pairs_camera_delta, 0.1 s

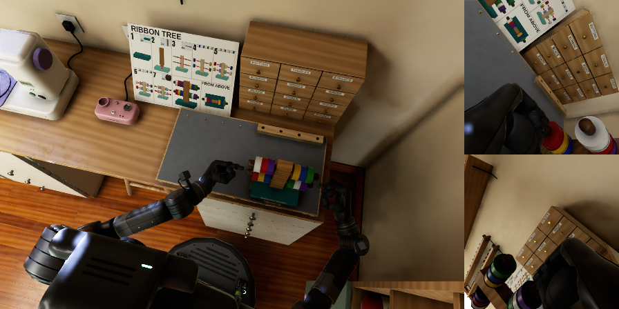R 278 99 954, -86 -51 -1, 51 -86 -2, 0, tips 21 44 80, 18 45 124, 6 43 75, -10 40 66, -22 39 60. L 26 47 972, 99 -8 8, 12 70 -71, 0, tips 21 -44 80, 17 -48 124, 6 -44 75, -10 -40 66, -23 -38 60. Base. Camera 1059, 0 -39 -92

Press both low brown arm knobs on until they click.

R: position x=-5 y=+6 z=+17 rotation rx=+0.0 ry=+0.2 rz=-0.4 thumb thumb_x=+0 thumb_y=+0 thumb_z=+0 index index_x=-1 index_y=+3 index_z=+1 middle middle_x=+0 middle_y=+0 middle_z=+0 ring ring_x=+0 ring_y=+0 ring_z=+1 little little_x=+0 little_y=+0 little_z=+0 | L: position x=+5 y=+9 z=+15 rotation rx=+0.0 ry=+0.0 rz=-0.1 thumb thumb_x=+1 thumb_y=+0 thumb_z=+0 index index_x=+0 index_y=+1 index_z=+0 middle middle_x=+0 middle_y=+1 middle_z=+1 ring ring_x=+0 ring_y=+0 ring_z=+0 little little_x=+0 little_y=+0 little_z=+0 | base forward=+0 left=+0 turn_left=+0.0
